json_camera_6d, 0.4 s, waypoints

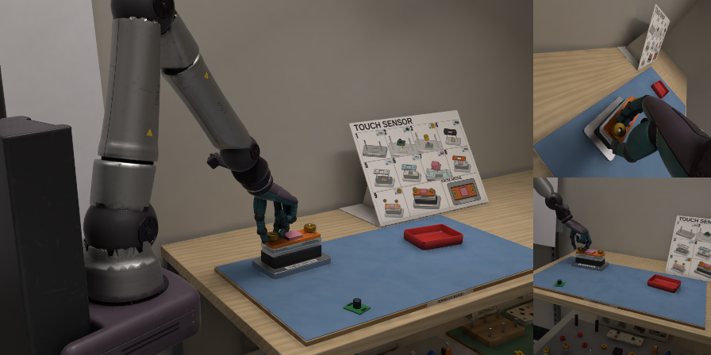R 11 124 1344, 1 96 27, 66 -20 73, 31, tips 14 23 125, 23 70 125, 7 70 125, -10 40 66, -21 39 59. Base. Camera 571, -1 -96 -26
{"arm": {"position": [0.011, 0.124, 1.344], "rotation": [-0.755, -0.170, 0.633, 0.656, -0.204, 0.727], "gripper": 0.031, "thumb": [0.014, 0.023, 0.125], "index": [0.023, 0.070, 0.125], "middle": [0.007, 0.070, 0.125], "ring": [-0.010, 0.040, 0.066], "little": [-0.021, 0.039, 0.059]}, "base": [0.000, 0.000, 0.000]}

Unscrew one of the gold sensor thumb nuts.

{"arm": {"position": [0.011, 0.123, 1.344], "rotation": [-0.420, -0.234, 0.877, 0.907, -0.118, 0.404], "gripper": 0.032, "thumb": [0.014, 0.023, 0.125], "index": [0.023, 0.070, 0.125], "middle": [0.007, 0.070, 0.125], "ring": [-0.010, 0.040, 0.066], "little": [-0.021, 0.039, 0.059]}, "base": [0.000, 0.000, 0.000]}
